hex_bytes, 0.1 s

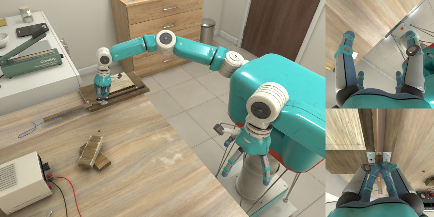R -318 745 925, -21 97 -13, -23 -17 -96, 0, tips 0 -4 123, 6 0 124, 0 5 123, -6 0 123. L 222 543 382, 0 100 -1, -51 1 86, 126, tips 0 73 123, 73 0 123, 0 -73 123, -73 0 123. Camera 797, -1 67 74, 100 1 0

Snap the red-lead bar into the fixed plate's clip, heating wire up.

7FF7FF72C800800800F6F80072985492780089380091A8926E6800892800800800800800800000800800800800800800800800800800800800
